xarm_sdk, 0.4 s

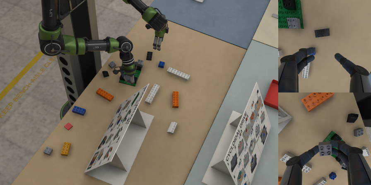R 259 -31 88, -18 11 -98, -89 41 21, 25, tips 0 -20 144, 12 22 146, -12 22 146. L 271 257 113, 0 0 -100, -26 97 0, 52, tips 0 35 146, 12 -34 147, -12 -34 147. Base. Camera 941 -926 1536, -32 48 -82, 81 58 2
right.set_servo_cartesian([259.5, -30.9, 88.3, 168.1, 1.1, -115.3])
right.set_gripper_position(167)
right.move_thumb(0.0, -19.7, 144.0)
right.move_index(11.5, 22.2, 146.3)
right.move_middle(-11.5, 22.3, 146.4)
left.set_servo_cartesian([271.5, 257.5, 113.0, 180.0, -0.1, -165.0])
left.set_gripper_position(351)
left.move_thumb(0.0, 35.3, 145.9)
left.move_index(11.5, -33.9, 146.5)
left.move_middle(-11.5, -33.8, 146.6)
base.move(0.0, 0.0, 0.0)

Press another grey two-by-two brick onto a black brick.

right.set_servo_cartesian([262.3, 31.9, 85.6, 177.5, 0.4, -74.4])
right.set_gripper_position(68)
right.move_thumb(0.0, 8.9, 130.0)
right.move_index(11.5, -5.2, 134.8)
right.move_middle(-11.5, -5.6, 134.4)
left.set_servo_cartesian([271.5, 257.6, 113.0, 179.9, 0.0, -165.0])
left.move_thumb(0.0, 35.2, 146.0)
left.move_index(11.5, -33.2, 146.5)
left.move_middle(-11.5, -33.1, 146.6)
base.move(-0.2, -0.1, 0.0)
